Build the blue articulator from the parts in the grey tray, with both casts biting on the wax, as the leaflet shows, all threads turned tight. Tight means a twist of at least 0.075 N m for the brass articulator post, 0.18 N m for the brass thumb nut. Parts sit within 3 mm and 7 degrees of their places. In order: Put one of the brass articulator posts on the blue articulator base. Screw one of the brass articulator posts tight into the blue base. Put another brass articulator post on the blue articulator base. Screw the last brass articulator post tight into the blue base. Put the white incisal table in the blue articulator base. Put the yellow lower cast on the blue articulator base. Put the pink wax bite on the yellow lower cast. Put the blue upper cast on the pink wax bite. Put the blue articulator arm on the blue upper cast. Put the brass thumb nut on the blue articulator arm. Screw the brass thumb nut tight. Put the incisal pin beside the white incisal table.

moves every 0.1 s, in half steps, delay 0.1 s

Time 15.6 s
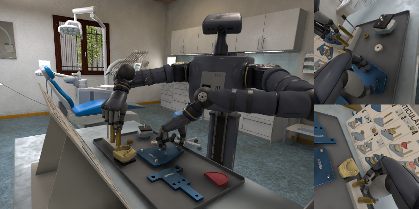C512 R467558417500600500475500403004t516533624i516559625m506544571r490540562l479539556e453524518 L516575421500600500599500483041t515481625i524425626m506425625r490460566l478461559e613524383

Rm500500497r500500497l500500498
Rm500500497r500500497l500500498 Lt500497499i500499500m501499500
hold
Rm500500497r500501497l500501498
R497502497
R496504495m500500497l500501498
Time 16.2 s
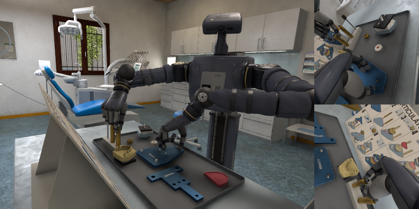C512 R467558417500600500475500403004t516533624i516559625m507544566r490540558l479540553e453524518 L516575421500600500599500483041t515481624i524425625m507425625r490460566l478461559e613525383

hold
Rm500501498r500501499l500501499
Lm500500501
Lt500496500
R497500497m500500499r499501499
R497496497
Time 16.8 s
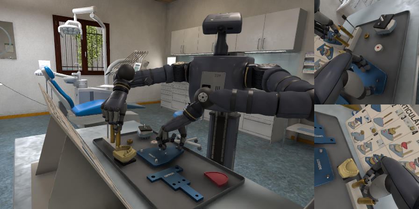C512 R466558417500600500475500403004t516533624i516559625m507545564r490541557l478542551e453524517 L516575421500600500599500483041t515482624i524425625m507425625r490460566l478461559e613525383

R497486497
R498474499 Lt499495500i500499500
R499466496
R503460495
